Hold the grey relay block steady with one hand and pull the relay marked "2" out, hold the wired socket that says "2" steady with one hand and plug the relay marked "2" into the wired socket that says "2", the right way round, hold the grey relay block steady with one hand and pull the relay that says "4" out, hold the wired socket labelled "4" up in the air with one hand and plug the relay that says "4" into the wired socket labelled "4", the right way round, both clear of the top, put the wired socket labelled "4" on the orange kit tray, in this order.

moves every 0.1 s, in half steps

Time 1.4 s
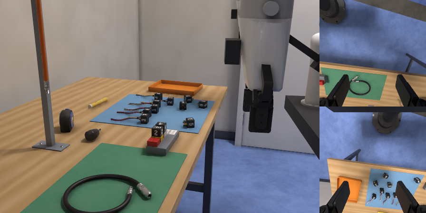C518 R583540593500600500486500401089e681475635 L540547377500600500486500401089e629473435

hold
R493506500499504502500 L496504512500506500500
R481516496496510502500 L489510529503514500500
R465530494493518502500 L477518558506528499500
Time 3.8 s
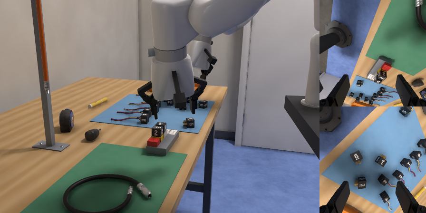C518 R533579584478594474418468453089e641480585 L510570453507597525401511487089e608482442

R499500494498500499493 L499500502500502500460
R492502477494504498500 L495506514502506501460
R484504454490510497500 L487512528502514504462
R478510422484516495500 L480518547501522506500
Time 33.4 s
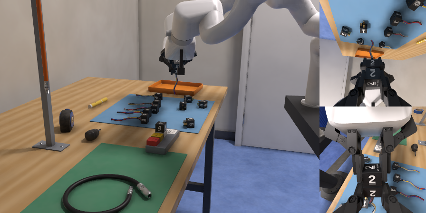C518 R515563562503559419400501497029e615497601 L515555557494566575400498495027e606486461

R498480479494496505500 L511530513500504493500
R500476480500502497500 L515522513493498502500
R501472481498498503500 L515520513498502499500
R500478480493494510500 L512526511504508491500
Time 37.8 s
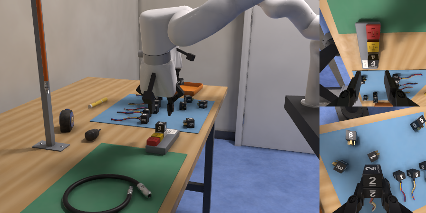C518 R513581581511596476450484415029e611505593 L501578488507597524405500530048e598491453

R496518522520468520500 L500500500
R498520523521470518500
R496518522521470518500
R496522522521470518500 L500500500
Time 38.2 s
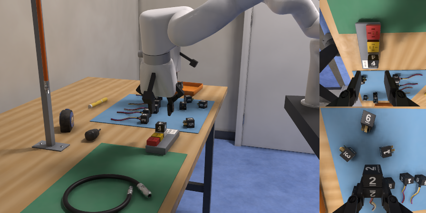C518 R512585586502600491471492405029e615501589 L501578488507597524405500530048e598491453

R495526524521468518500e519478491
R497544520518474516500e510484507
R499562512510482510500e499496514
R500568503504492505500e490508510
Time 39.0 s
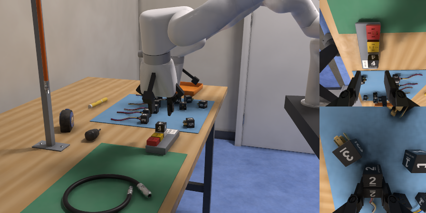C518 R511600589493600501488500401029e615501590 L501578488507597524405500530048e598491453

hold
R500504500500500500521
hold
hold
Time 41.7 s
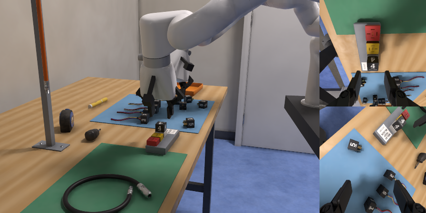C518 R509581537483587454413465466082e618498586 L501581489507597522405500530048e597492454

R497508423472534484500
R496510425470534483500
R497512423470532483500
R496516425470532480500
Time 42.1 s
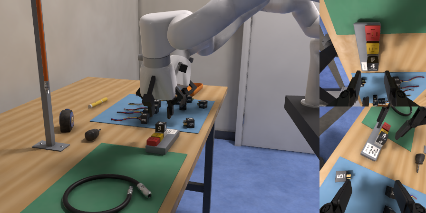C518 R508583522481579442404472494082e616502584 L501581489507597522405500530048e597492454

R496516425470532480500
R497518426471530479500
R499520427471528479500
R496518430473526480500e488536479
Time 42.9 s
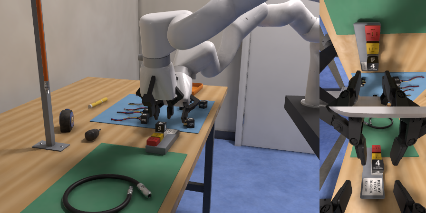C518 R507589499477563426405500530082e611513578 L501581489507597522405500530048e597492454

R498498499
R500500500500500500500
hold
R499508494 L500510500
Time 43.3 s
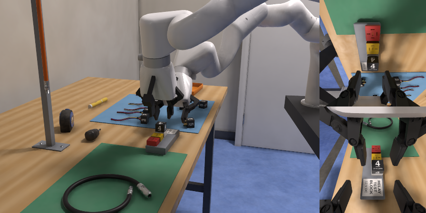C518 R507589499476563426405500530082e611513578 L501581489507597522405500530048e597492454

R494520481 L500524500
R493538475 L500538500
R496550482 L500540500e489512495
R496542495 L500534500
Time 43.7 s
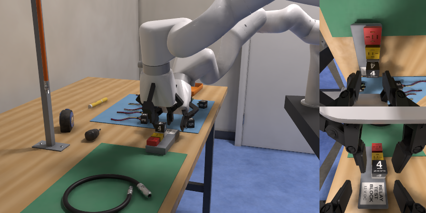C518 R506596495477563426405500530082e610520576 L501587489507597522405500530048e596493454

R500532497 L500528500
R500522500 L500518500
hold
hold
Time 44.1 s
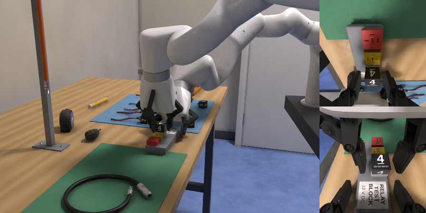C518 R506600495476562426405500530082e609523576 L501591489507597522405500530048e595495453

L500502500
R501502498500500500460 L500500500500500500460
R500500500500500500460 L500500500500500500460
R500500500500500500460 L500500500500500500460
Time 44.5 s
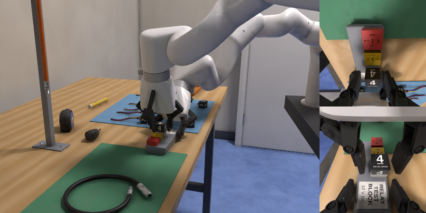C518 R506600495476562426405500530065e609523576 L501591489507597522405500530048e595495453

R500500500500500500460
R500500500500500500490
R500500500500500500490
R500500500500500500490 L500500500500500500460
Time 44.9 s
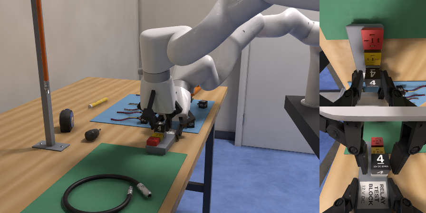C518 R506600495476562425405500530059e609523576 L501591489507597522405500530032e595495453

L500500500500500500468
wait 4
R505518504501500498500 L497494500
R510536507504498495500 L496488502502500501500
R513546509 L493482502503500500500
R515554511505500494500 L490476503504500498500
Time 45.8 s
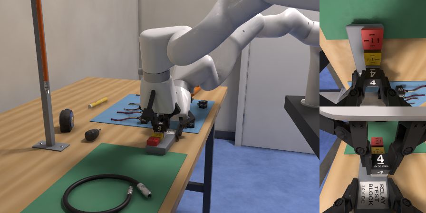C518 R506600495477562425405500530060e609523576 L501591489507597522405500530027e594495453

R515556511 L491476506500500507500
L494476505498500516500
L492476504501500506500
L488478499507498488500
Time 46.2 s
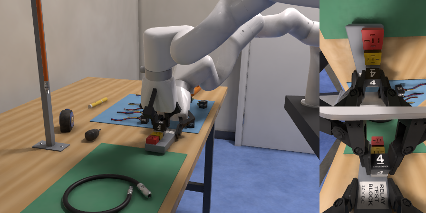C518 R506600496476561425405499530060e608523577 L501590489504598521405498531027e595494454

L491480498504498498500
L497478500497500518500
L494478501498500509500
L490480497505500489500
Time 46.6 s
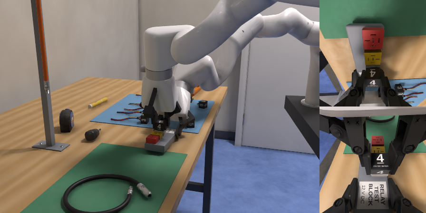C518 R506600496476561425405500531060e608523577 L501590490504598521405497531027e596493454

L491482496504498498500
L498480499497498518500
L496480499500498507500
L491482496507500488500
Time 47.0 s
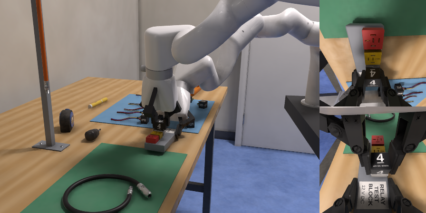C518 R506601496476561425405500531060e608523577 L501590490503598522405496530027e596493454

L492482497504500495500
L497480498495498516500
L496480499498498509500
L491482496507498488500
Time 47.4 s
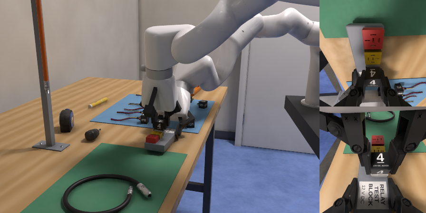C518 R506601496476561425405500531060e608523577 L501589490503598522405496530027e596493454

R518554506 L491482496504500495500
L497480498495500516500
L496480499498498509500
L491482496507498488500
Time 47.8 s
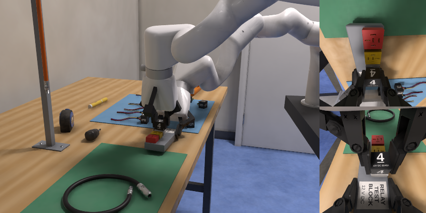C518 R506601496476561425405500531060e608523577 L501589490503598522405497530027e596493454

R518554506 L491482496504500495500
L497480498495500516500
L496482499498498509500
L491482496505498489500
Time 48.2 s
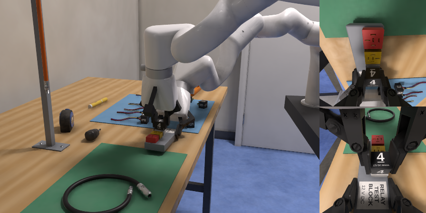C518 R506601496476561425405500531060e608523577 L501589490503598521405496530027e596493454

L491482496502500497500
L497482498495500516500
L496482499500498507500
L491482496507498488500
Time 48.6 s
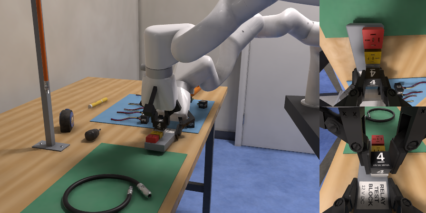C518 R506601496476561425405500531060e608523577 L501589490504598522405497530027e596493454

L491482496502500497500
L497482498495500516500
L496482499498500509500
L491484496507498488500
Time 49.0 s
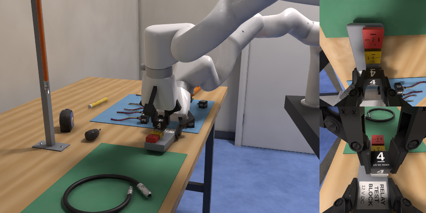C518 R506601496476561425405500531060e608523577 L501589490503598521405496531027e596493454

L491482496502498497500
L497482498495500516500
L496482499498500509500
L491484496507498488500
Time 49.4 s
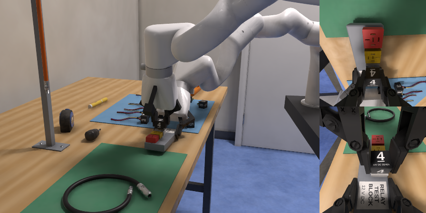C518 R506601496476562425405500531060e608523577 L501588490504598522405497531027e596493454

L491484496502498497500
L497482498494500518500
L498482499495500516500
L494482495503500500500
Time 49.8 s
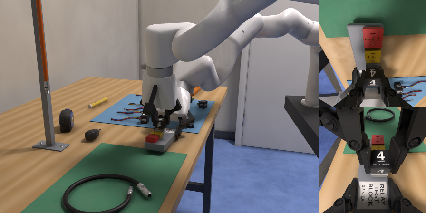C518 R506601496476562425405500531060e608523577 L501588490502598521405495531027e597492454

L491482496505500494500
hold
L511516505500500493500
L508512503
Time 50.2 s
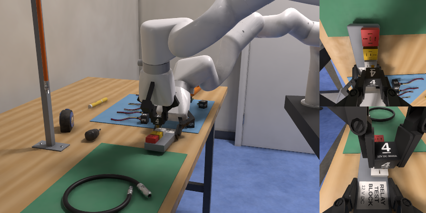C518 R506601496476562425405500531060e608523576 L500585489505597523405497530027e596493454

hold
hold
hold
hold
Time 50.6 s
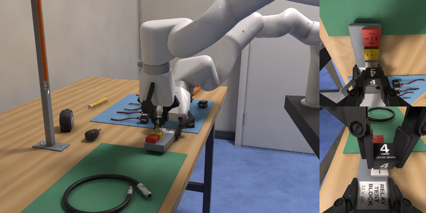C518 R506601496476562426405500531060e608523576 L500585489505597523405498530027e596493454

L502506501
hold
hold
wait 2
R512534504504498495500 L498494499
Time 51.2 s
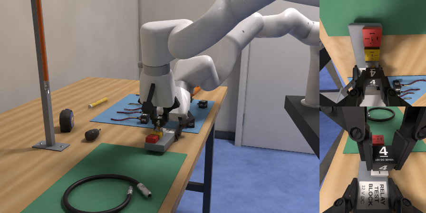C518 R506601496476562426405500531060e608523576 L500586490505597523405498530027e596493454

R508518503502498497529 L498488496
R504506501501498498500 L496482495
R502500501500500500500 L498482493
R495496504 L499482494
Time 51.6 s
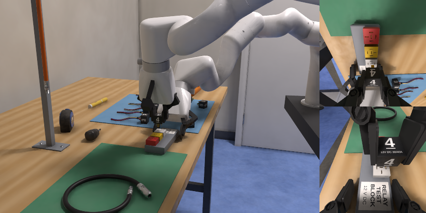C518 R506601495476563426405500530084e608523576 L500583489505597523405498530027e596492454

R495486504 L499480494
R504472505 L498478496
R509458522 L498480496
R509432542502502497500 L500480497500502500500
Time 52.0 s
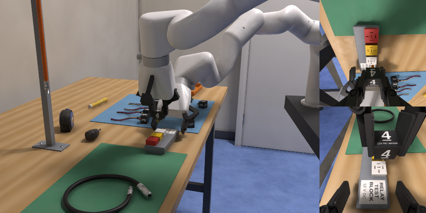C518 R506597498476562426405500531089e609519578 L499580488505597523405498530027e597492453

R509420556503506492500e527422520 L502478501502502501500
R505438568504514481500 L506474509503506502500
R498468578507524470500 L511470518506510502500
R491490583512530464500 L518462533511516505500
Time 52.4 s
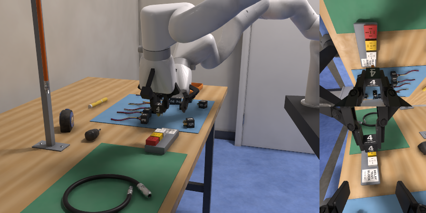C518 R507584510476567430409509540089e614506582 L500574489505597525406496533027e599490453

R491492580512530464460 L524456545515520506500
R491488580510530465460 L529452556517524507500
R490492585510532465460 L532452558517526507500
R491496583512534467464 L530454557516524509500
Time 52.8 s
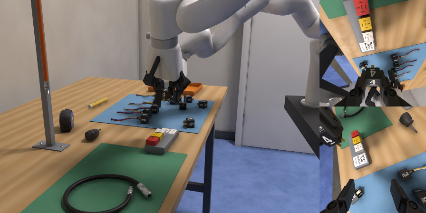C518 R505583527479577440424526560062e615503584 L506565500504594534413487547027e604485452

R492494578512534469500 L530456554517524510500
R491494580511534471500 L530460557517524510500
R490500585513536472500 L532462558517524510500
R490502582513536472500 L530464557519524511500
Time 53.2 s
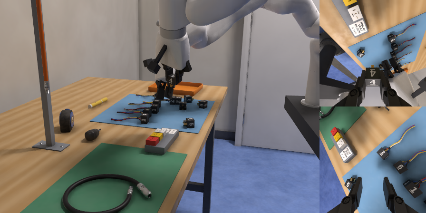C518 R503582543482585451447534578044e615502585 L512557511504590544423475558027e609482452

R491502580513536472500 L530468557518524513500
R491502580513538475500e491514498 L530472557518522513500
R491506583514540478500 L532474558518522513500
R492508576514538478500 L531476555517522515500
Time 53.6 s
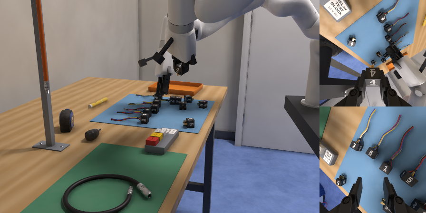C518 R502583559487592463476533591044e614504586 L518551522504584554436461566027e613479452

R489508579515540479500 L529480556518522516500
R490510585517540480500 L530486557518522516500
R492512581516540482500 L530488557517520517500
R491512580516542485500 L530488557517520517500
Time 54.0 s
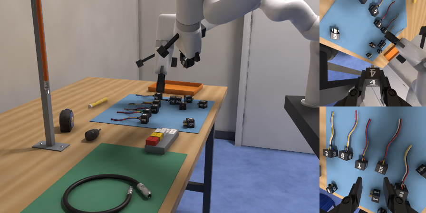C518 R500584573491596475502526597044e610508588 L523548532504578562449448569027e616478452

R490514582517542487500 L532492558517520517500
R491516580517542487500 L531494555517520517500
R491516580517542487500 L530498554517518517500
R492518578517540487500 L527500552517516517500
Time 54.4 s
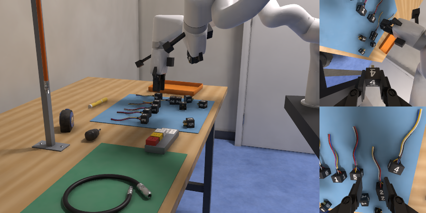C518 R498587591495599490536512593044e607514590 L530547544504570571468434568027e617477453

R492518571515538489500 L526500546515514516500
R493514560513530492500 L520500534511512513500
R496508542509522494500 L512500524507508508500
R497504520 L506500512505504504500
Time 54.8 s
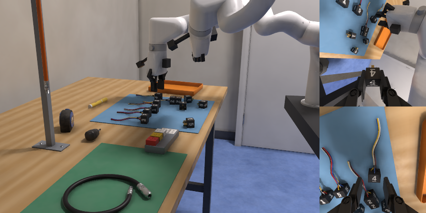C518 R496590603500600499556501583044e603521595 L534547552504565576479426565027e618477453

R498502506503504500500
hold
hold
hold
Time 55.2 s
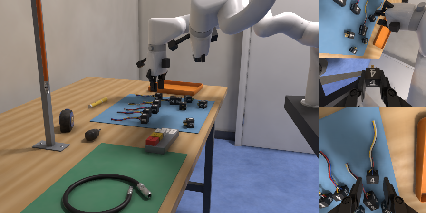C518 R496590604500600500557500582044e603522596 L534547552505564577480426564027e617477453

hold
R500500500 L500498500
L500496500
L498496499
hold
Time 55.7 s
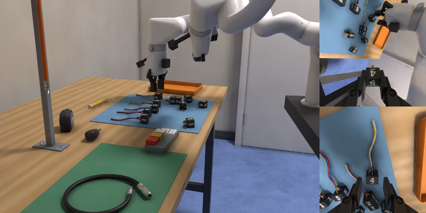C518 R496590604500600500557500582044e603522596 L534546552505564577480425564027e618477453

L498500499
hold
hold
R498518499
R500536497
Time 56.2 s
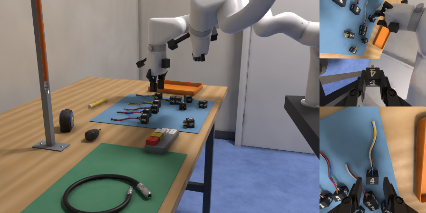C518 R496591604500600500557500582044e603522596 L534546552505564577480426564027e618477453

R500548497
R500542500
R498532499
R500528500
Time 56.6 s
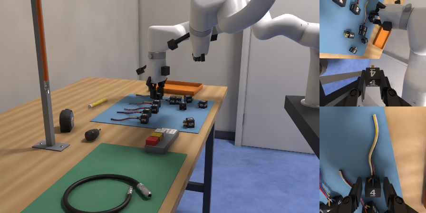C518 R496599604500600500557500582044e602525595 L534546552505564577480426564027e618477453

R501518498
hold
hold
R500502500500500500460
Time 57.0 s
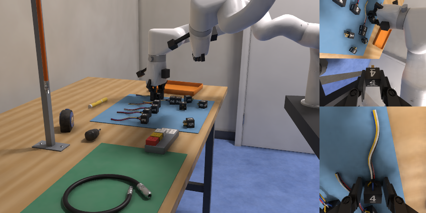C518 R496601603500600500557500582044e602525595 L534546552505564576480426564027e618477453

R500500500500500500490
R500502500500500500490
R500504500500500500466
hold
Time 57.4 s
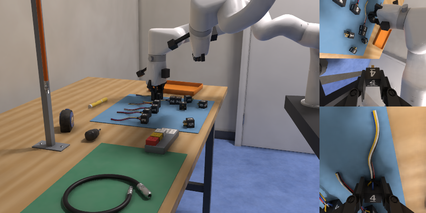C518 R496601603500600500557500582030e602525595 L534546552505564577480426564027e618477453

hold
hold
hold
R500480500
R504456498498502499500
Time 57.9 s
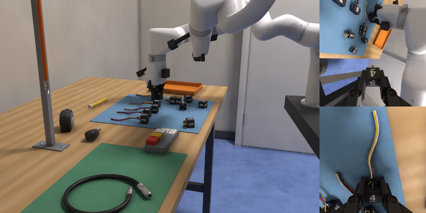C518 R496601603500600500557500582029e602525595 L534546552505564576480426564027e618477453

R510426493494508495500
R525416486485514489500
R540436480479520485500
R547454477476524482500e508472509 L500500503
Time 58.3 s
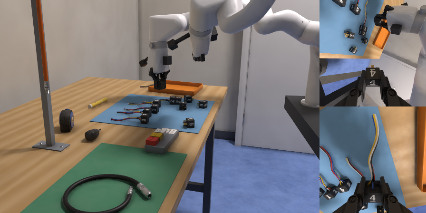C518 R500586601505600492564503577029e603519597 L534546552505564577480426564027e618477453

R552466473475526479500 L500502510
R551468475475526479500 L501504523
R549466477474526481500 L503508540
R551468475474526481500 L503510554
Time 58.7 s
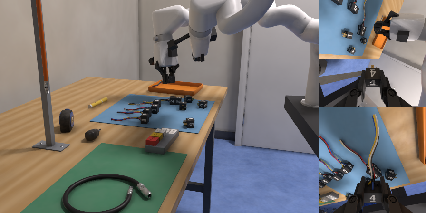C518 R510580596514595474577506563029e606512598 L534547556505564576480426564027e616478455

R549470474474526481500 L503514564499500502500
R548468471474526481500 L501516566
R549468474474526481500 L497522558
R548468475474526481500 L495528544
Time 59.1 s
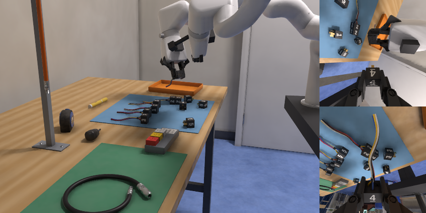C518 R520574591519587455588505547029e611503599 L534550569505565576481426565027e610482460

R546468474474526481500 L490524527
R544470478476524482500 L495518521
R536476482482518487500 L497510515
R524484488487512491500 L497508510
